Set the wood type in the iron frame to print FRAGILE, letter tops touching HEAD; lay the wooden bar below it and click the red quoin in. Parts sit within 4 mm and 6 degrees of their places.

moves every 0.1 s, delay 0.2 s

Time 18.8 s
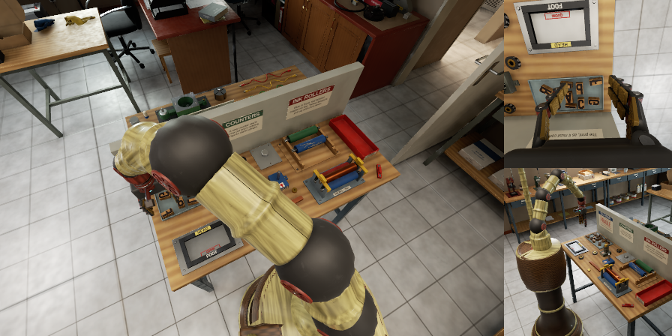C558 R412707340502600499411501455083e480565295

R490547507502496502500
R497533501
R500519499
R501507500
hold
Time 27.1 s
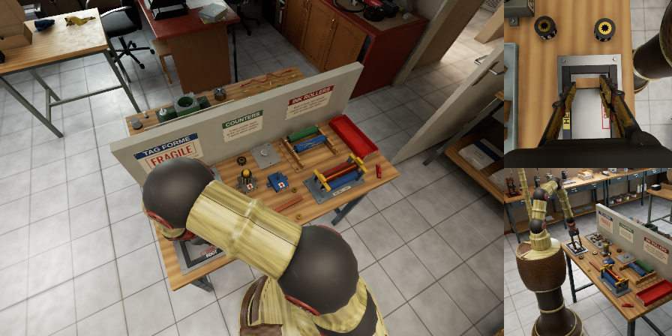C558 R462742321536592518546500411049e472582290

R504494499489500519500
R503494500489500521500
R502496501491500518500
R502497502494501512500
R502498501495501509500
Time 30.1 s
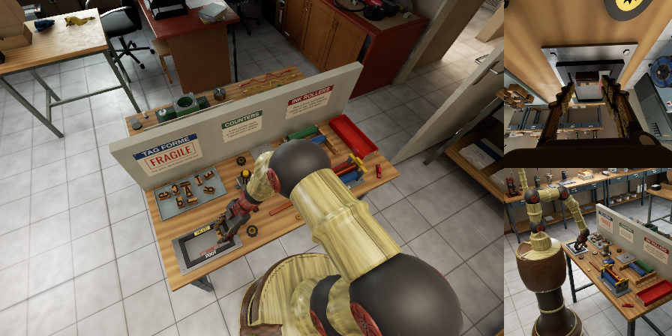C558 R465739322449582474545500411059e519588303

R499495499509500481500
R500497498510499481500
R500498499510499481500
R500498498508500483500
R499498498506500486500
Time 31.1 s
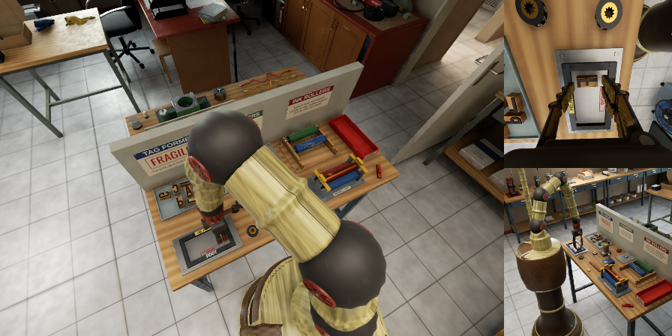C558 R464737322499600499546500411059e490568301

R501499499
hold
hold
R501502500500501500500
R501506501
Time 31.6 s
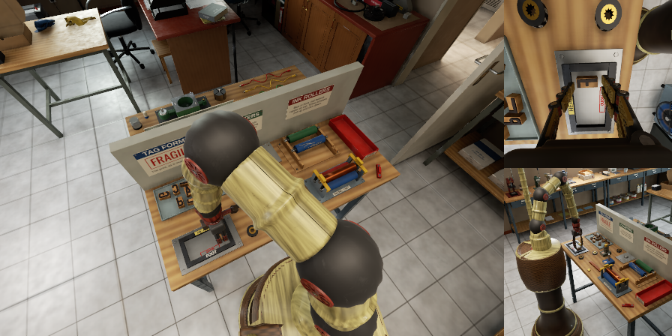C558 R463737322500600500546500411059e488569301

R502508501
R501506500501501500485
R501503499
R501501499
R502500499
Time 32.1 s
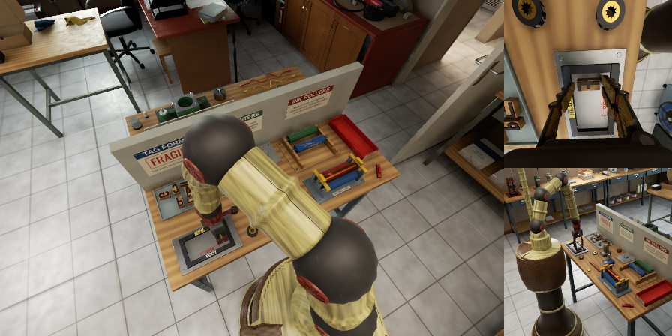C558 R463741322500600500544500410059e487571302

hold
hold
R501499499
R501499499500500500494
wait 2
R501498502
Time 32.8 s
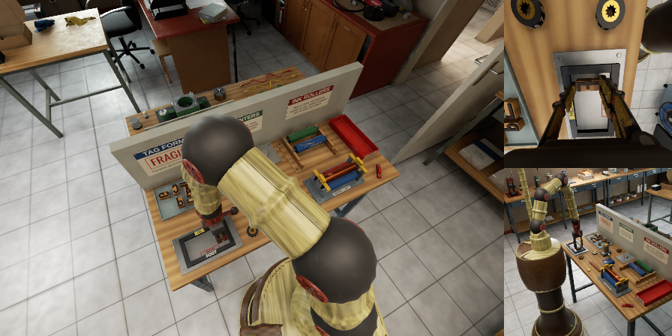C558 R464741323500600500544500410049e486572302

R502497504
R503497507500500501500
R503498507
R503498506
R503499505
R502499503
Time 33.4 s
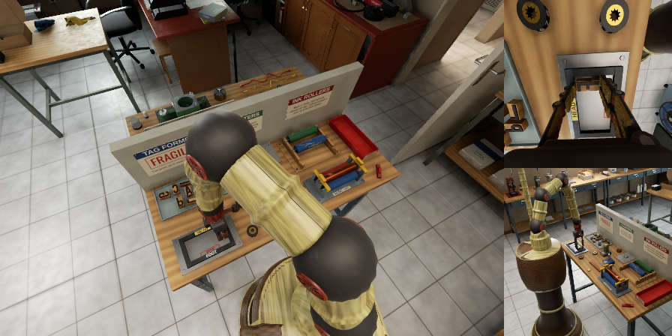C558 R464741325500600500544500410049e488572304

R502499502
R501499501500500500500
hold
hold
R501499500500500500511
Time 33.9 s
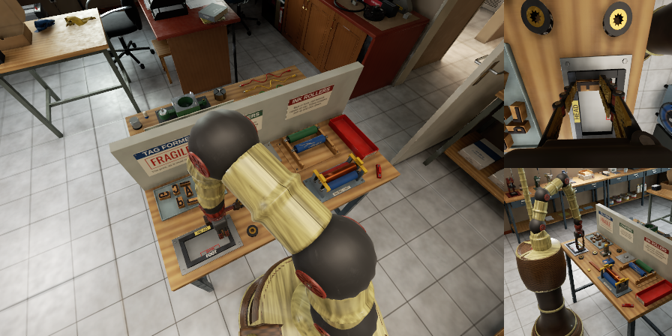C558 R465741327500600500544500410049e488572305

hold
hold
hold
R501498499
hold
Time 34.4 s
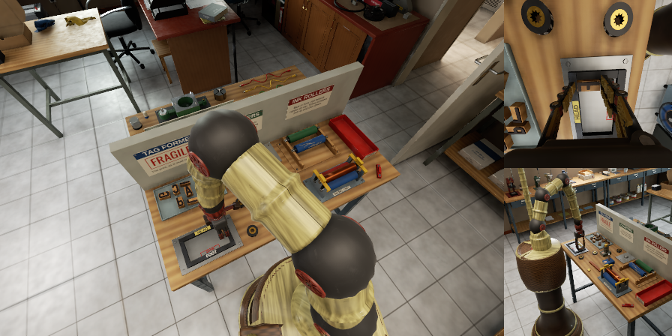C558 R465741327500600500544500410059e488572305

hold
hold
R501493500
R500486501500503500500
R498479506500510500500
R496477512500518500500
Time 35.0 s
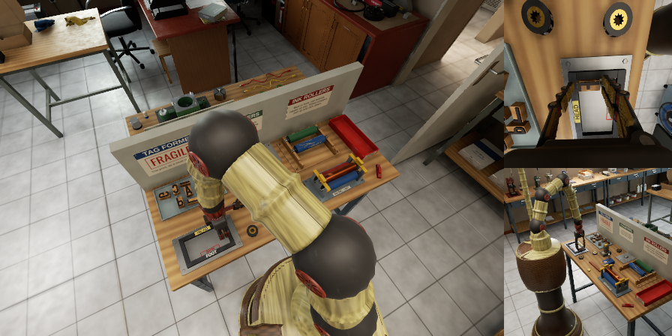C558 R465740327500600500544500410060e489572305

R492482522500529500500
R489491530500538500500
R487497535500545500500
R486498537500549500500
R487498537501551500500
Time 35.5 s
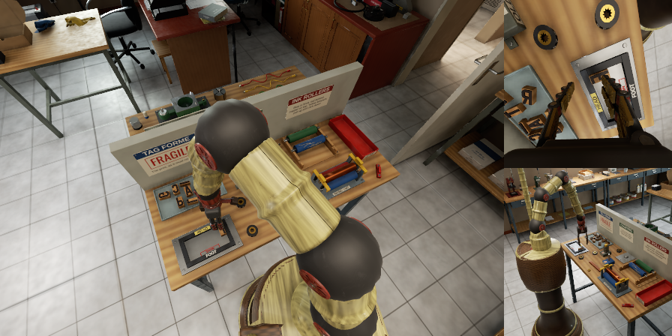C558 R461732337500600500504500400060e491568306

R487498537501551499500
R487498537501550500500
R486498538501550500500
R487498537500550500500
R487498535500547500500
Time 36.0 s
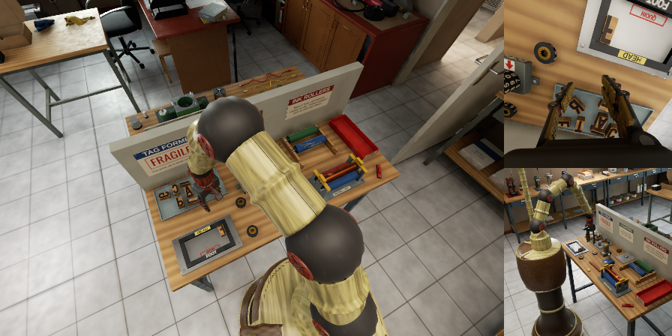C558 R454732356500600500424500435060e490574314

R490499528501539500500
R493500521501530500500
R496503512501519500500
R498506506501509501500
R500507500501503501500
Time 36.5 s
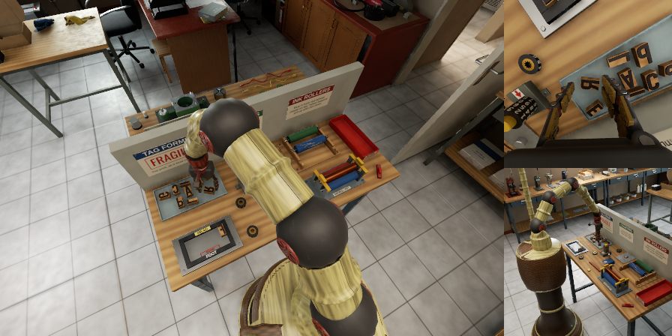C558 R448733373501600499400501507060e489581321

R501504499
R501501499
hold
hold
hold
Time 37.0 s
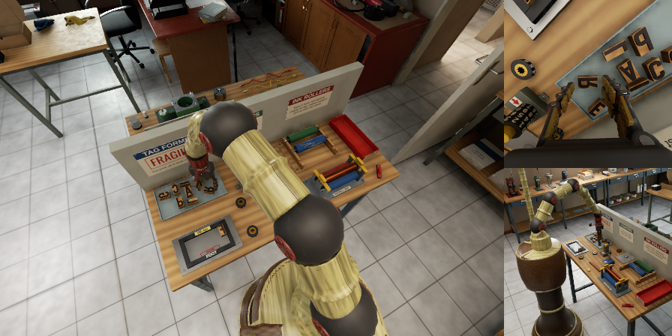C558 R447736375500600500401500515060e488584323

R501501499
R501504499
R501508499
R501510499500501500484
R501509499
R501506499500500500500
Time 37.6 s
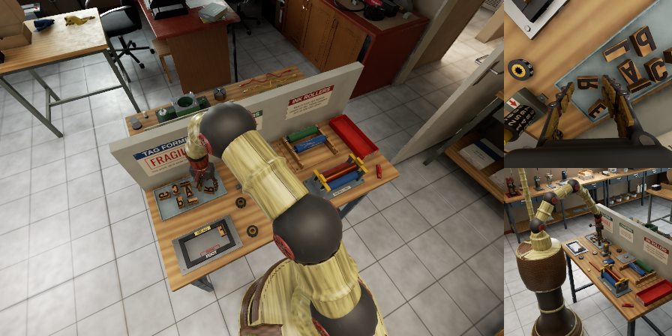C558 R447738375500600500401500515060e487586323

hold
hold
hold
hold
hold
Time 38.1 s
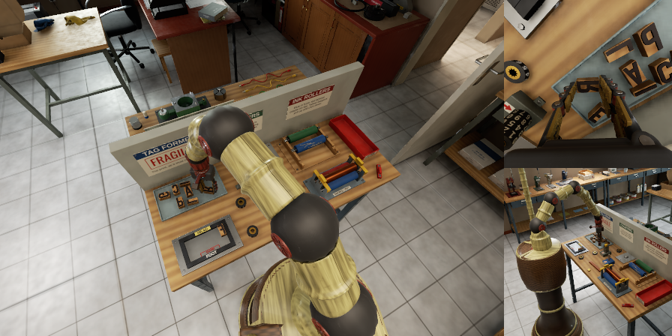C558 R447742374500600500401500516049e487588324

R501498499500500500494
hold
hold
R501498499500500500510
R501498499500500500506
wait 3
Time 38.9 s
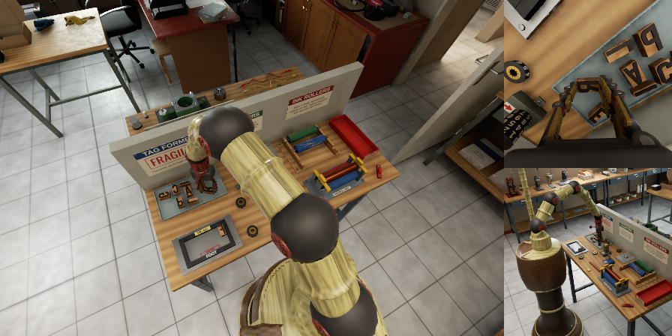C558 R447742374500600500401500516051e487588324

hold
R501499499
R501500499
R501500499500500500489
hold
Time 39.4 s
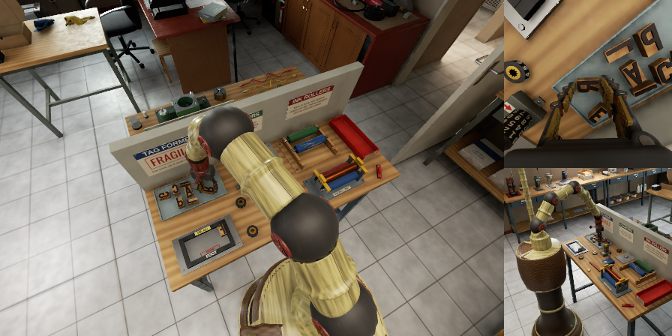C558 R447742375500600500401500516055e487589324

hold
Re495500505
hold
R501499499500500500494
hold
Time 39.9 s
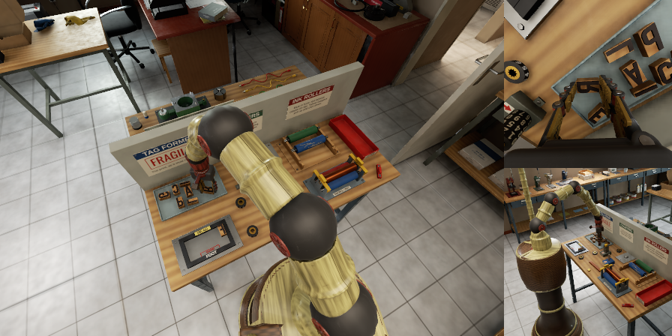C558 R447742375500600500401500516049e486589325

hold
R501492499
R502484498501499501500
R502475495501495501500
R504471488500488500500
R506477479500476500500
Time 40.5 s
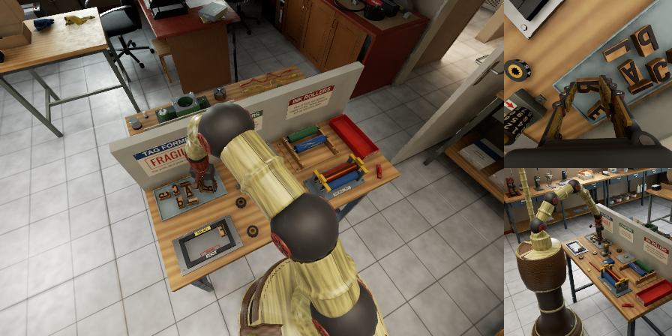C558 R447738374500600501401500514049e487586324

R508488469500464500500
R510496461499455500500
R511497457499449500500
R512498455500447500500
R512498455500446500500
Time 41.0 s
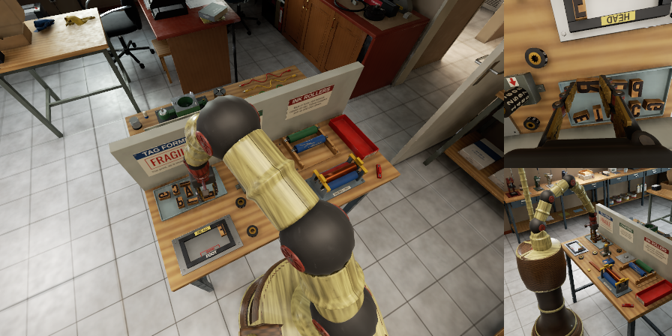C558 R450731360499600500410500457049e489575316

R512498455500445500500
R512498455499446500500
R512499456499447500500
R510499459499450500500
R509502466500459500500
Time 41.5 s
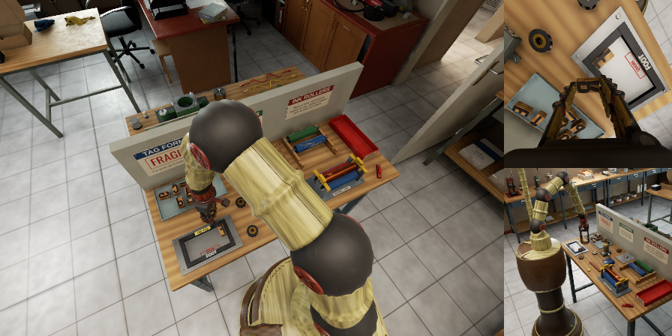C558 R456731337499600500487500401049e489568306

R507504475500470500500
R505506485499482500500
R503505493499492500500
hold
R501499499
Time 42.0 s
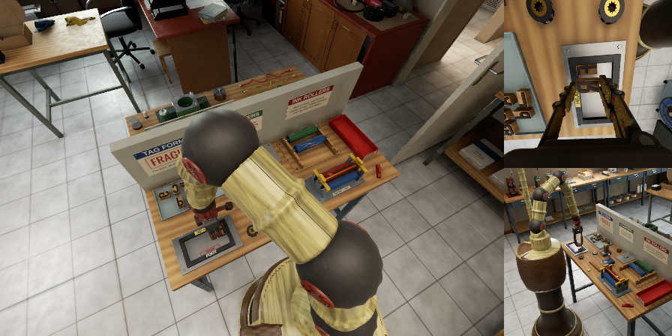C558 R459734324500600500543500410049e488567300

hold
R501498498
R501499498
R501504499500499500500
R501509499
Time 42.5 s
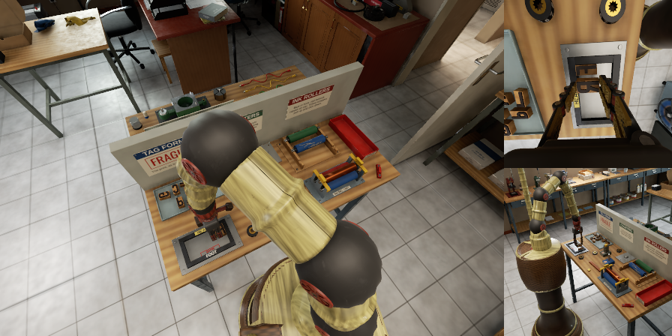C558 R459734323500600500544500410049e488567300

R501512499
R501511500
R502508501
R502505501501500501500
R502502501
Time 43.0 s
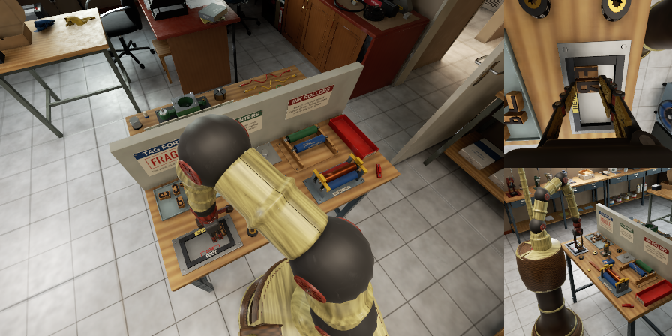C558 R459740323500600499545499410049e485571301

R502500501
hold
hold
R500499500500500500511
hold
hold
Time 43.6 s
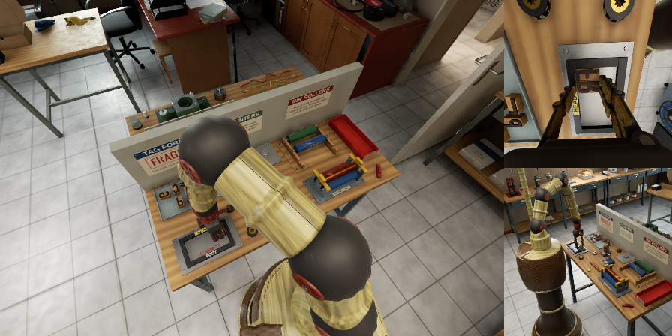C558 R459741324500600500544500410049e485573303

hold
hold
R502498499
hold
hold
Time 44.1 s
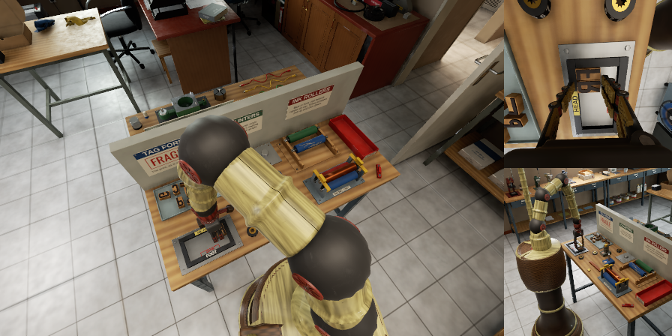C558 R459741324500600500544500410060e485573303

hold
hold
R500493500
R499486501500502500492
R494479508500508500500
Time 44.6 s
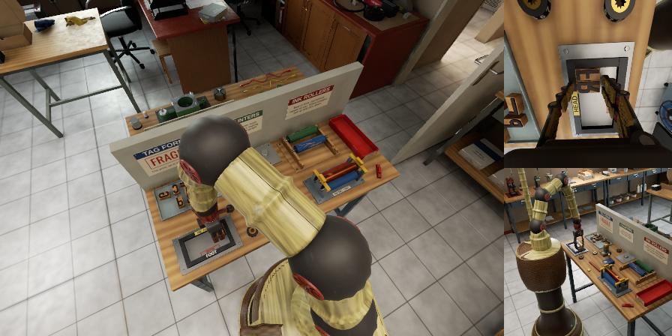C558 R459741324500600500544500410060e485573303

R488477516500516500487
R480483527500525500500
R473492537500533500500
R468498543500539499500
R465498546500542499500
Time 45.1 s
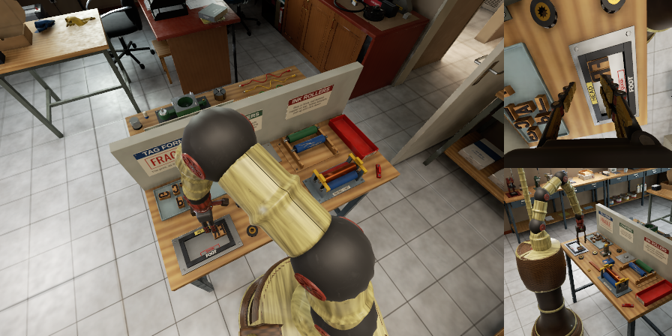C558 R452733334500600500518500402049e487569303

R466498546501544500500
R466498546501544501500
R467498544501542501500
R468498543501540500500
R474499536501534500500
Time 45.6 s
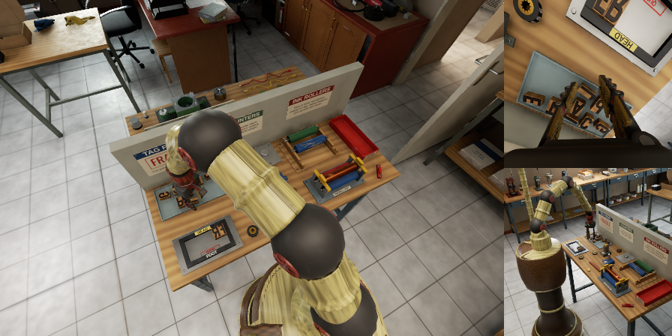C558 R434733358500600499443500418047e482579312

R480500527501526500500
R489503515501516501500
R495506507501508501500
R500506502501503501500
R501504500
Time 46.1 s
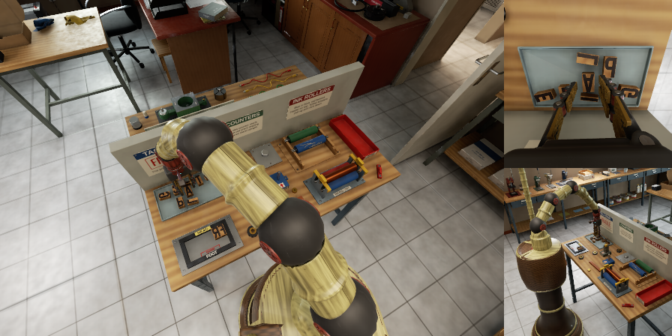C558 R423734372501600499412500453047e477590319

R501501499
hold
hold
hold
R501500499500500500494
R500504499500501500500
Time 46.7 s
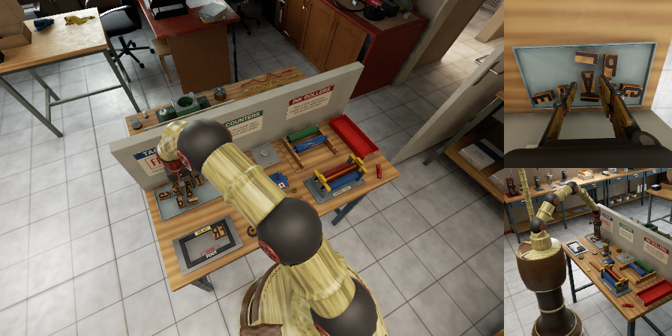C558 R423736373500600500411500455047e476592320

R500508499
R500511499
R501509499
R501506499500500500479
hold
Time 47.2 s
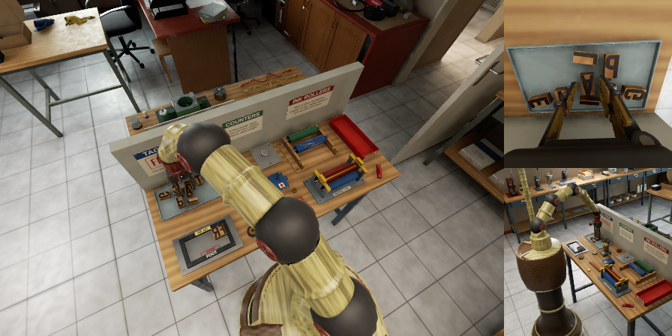C558 R422741373500600500411500455043e475595321

Re496503504
hold
hold
R501491499500500501494
R501483498
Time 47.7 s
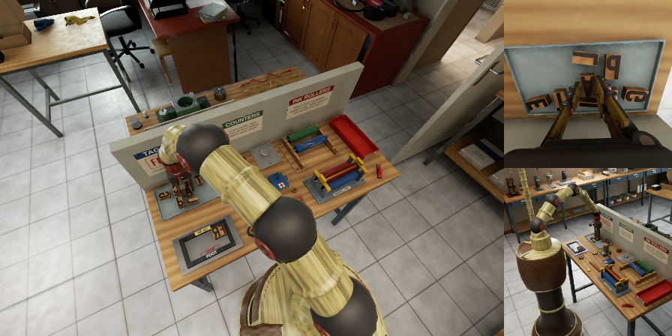C558 R422742373500600500411500455030e474597321

R504474493
R509472485
R514477472
R520488460500500499500
R525495450
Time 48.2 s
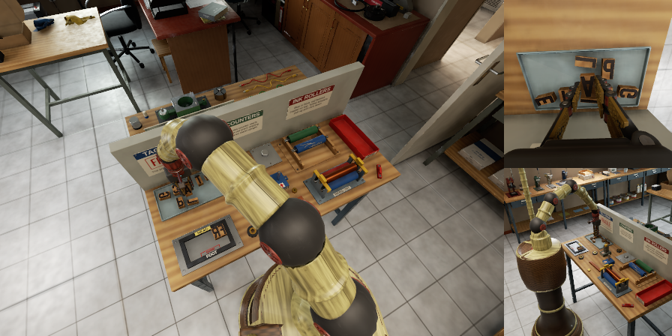C558 R424732369499600500411499455030e477588318

R527498444
R529498441
R529498441
R529498443
R527499446
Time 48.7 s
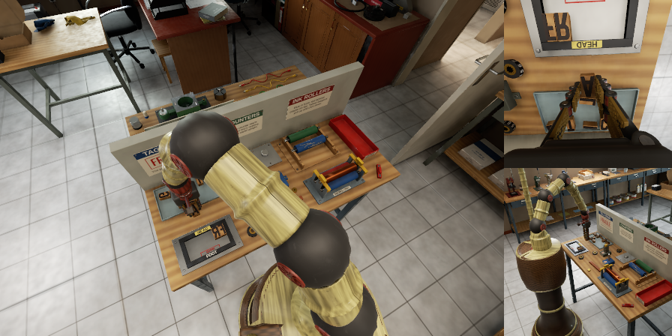C558 R437731342499600501411500455030e481574306

R522502455
R517505467
R511506481
R505504491
R502502497
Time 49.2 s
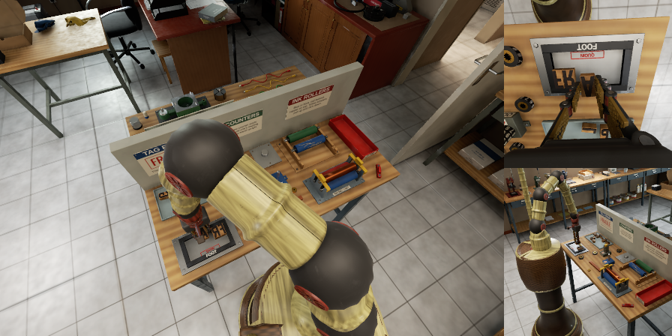C558 R448733319500600500411500455030e483567296

hold
hold
hold
R502503498
R502509498
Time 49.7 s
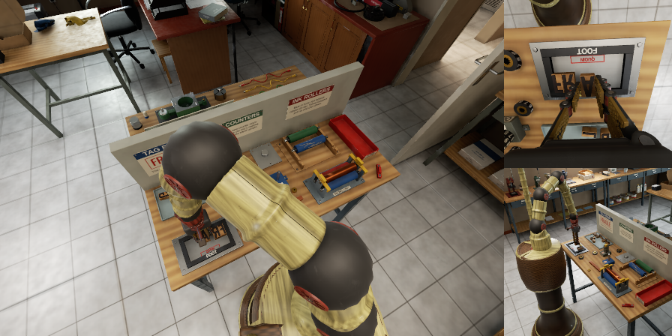C558 R449734318500600500411500455030e482568295

R502513498501501500500
R501511499
R500508500
R500504501
R501502502
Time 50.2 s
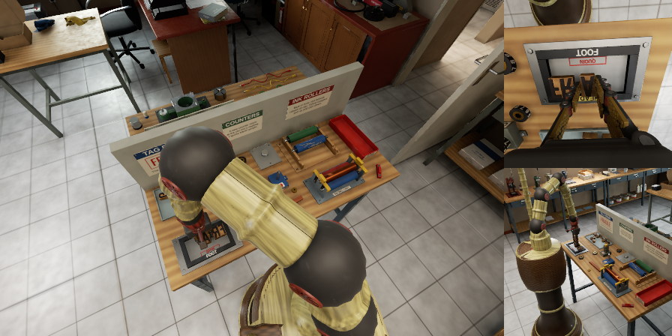C558 R449740317500600500410500456030e480572296

hold
R501499500
hold
hold
R501498499500500500510
R501498499500500500505
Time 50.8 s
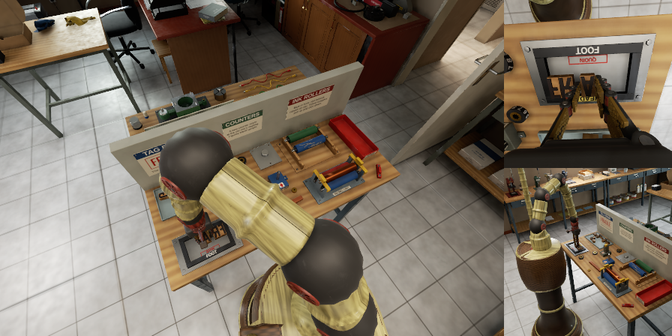C558 R449741318500600501410500456030e479574297

hold
hold
hold
hold
hold
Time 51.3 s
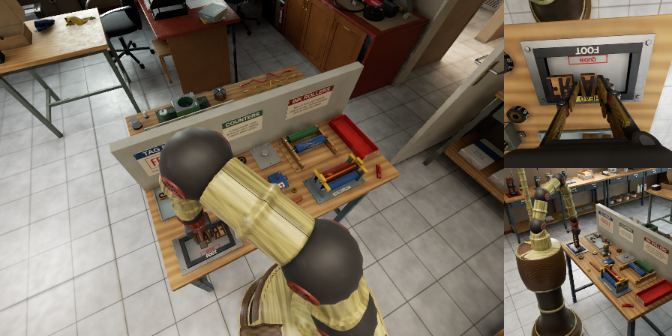C558 R449741318500600501410500456036e479574297

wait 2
R500493500
R499486501500502500506
R493479507500507500500
R485476513500514500510
R474482523500523500500
R466491530500530500500
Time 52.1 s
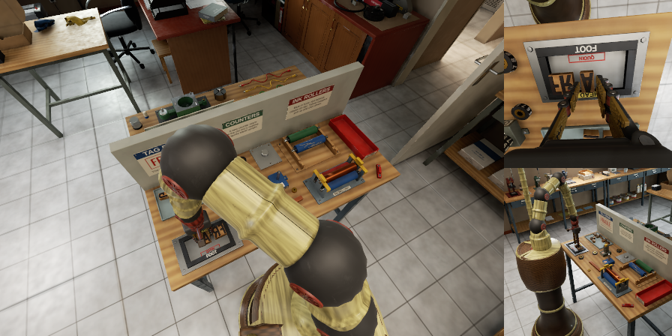C558 R448736320500600501408500460035e481570296

R461497536500536500500
R457498538500538500500
R457498538500539500500
R458498538501539500500
R458498538501540501500
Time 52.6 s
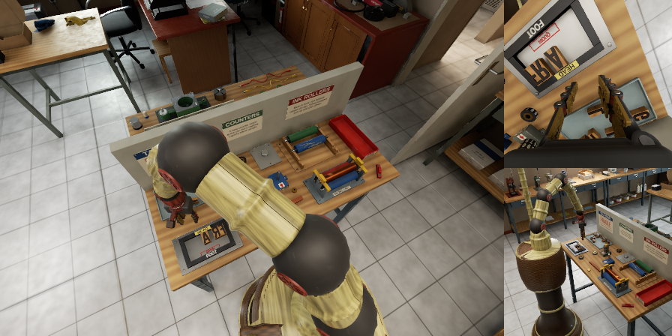C558 R429732336501600500401501515045e476575302

R457498538501539501500
R458498538501538501500
R460498536501537501500
R467499529501531501500
R475500522501523501500
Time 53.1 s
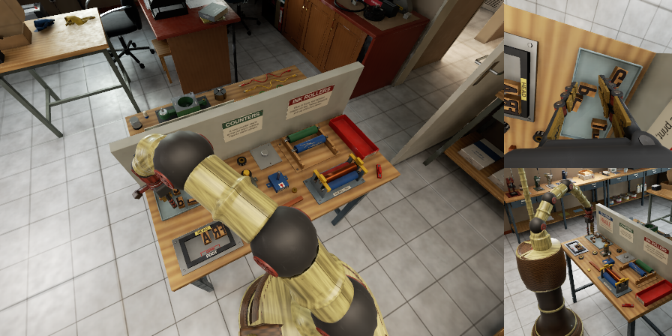C558 R407732357501600499435501576045e468591310

R486503513501514501500
R494506506501507501500
R499506501501503501500
R501504499
R501501499
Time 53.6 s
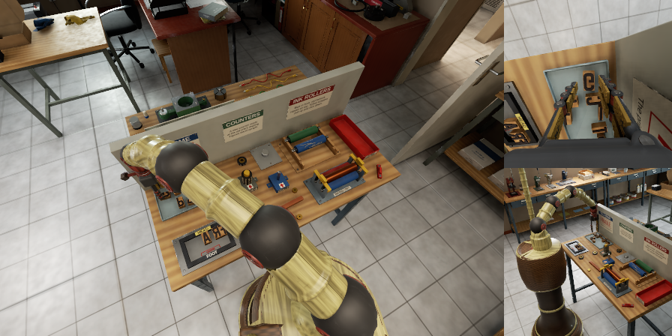C558 R395734367501600499468501595045e464604314

hold
hold
hold
R502500499500500500494
R502504499500499500500
R502509499
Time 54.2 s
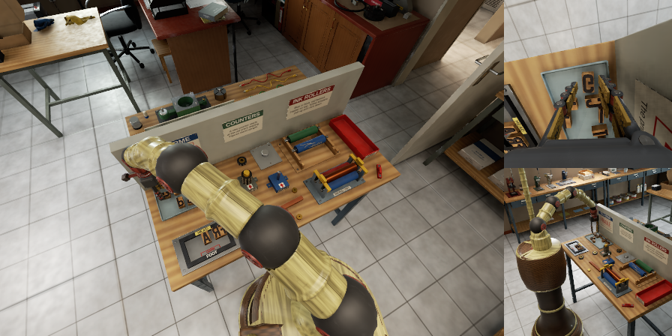C558 R395736367500600500468500595045e463605314

R501513499
R501511499500500500481
R501507499
R501501499
hold
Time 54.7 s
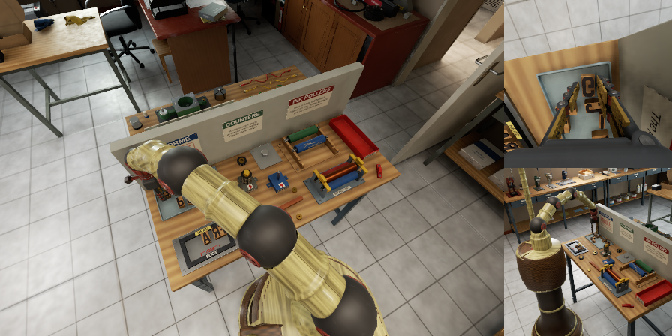C558 R395741367501600499468501595036e462609315

hold
hold
R502493499
R502486498
R505475495501496501500
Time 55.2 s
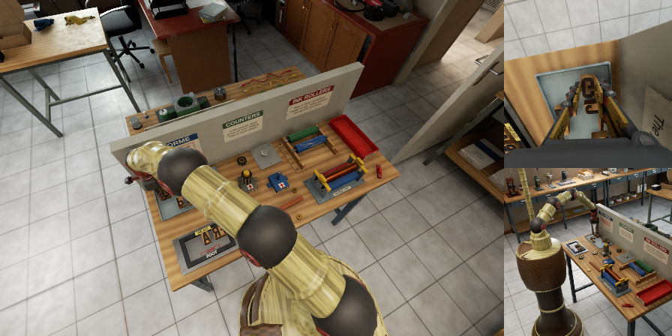C558 R394742367500600500468500595028e462610315

R510471489501491501500
R518476478500482500500
R526487467499473499500
R533495459500465499500
R537497454500460500500
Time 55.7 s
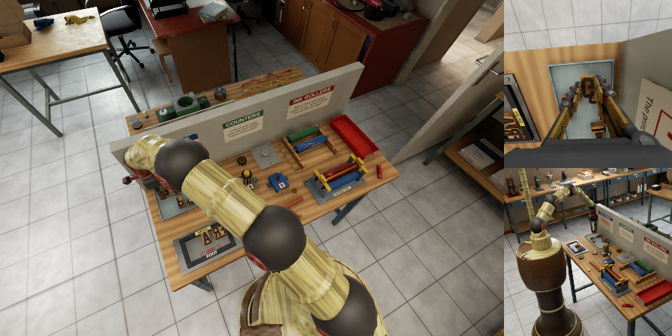C558 R399732363499600501455499589028e465597312

R540498451499458500500
R541498451499458499500
R540498451499458499500
R540498451499458499500
R539498452499459499500
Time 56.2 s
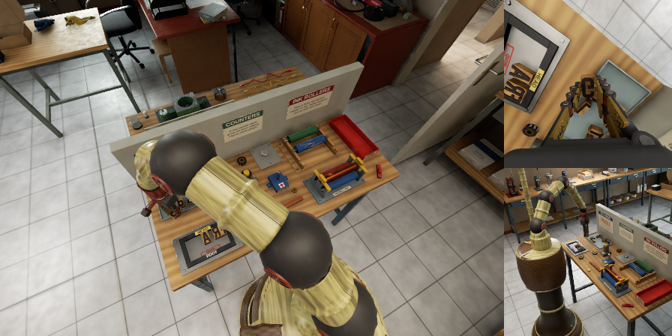C558 R417732340499600501407499538028e472580302

R536499455499461500500
R530502464499468500500
R523505473500476499500
R513505485500486499500
R506504493499494500500
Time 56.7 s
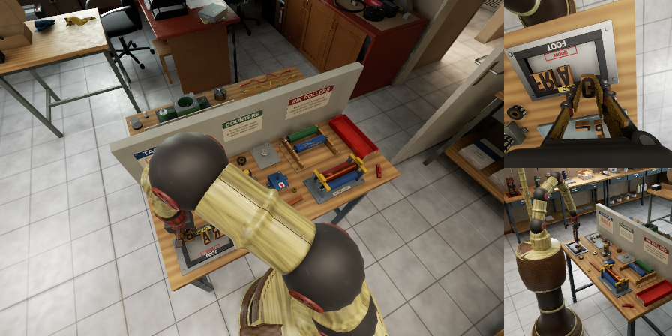C558 R435732317499600500405499468028e478570292

R501501498
R501500499500500500500
hold
hold
R501503499
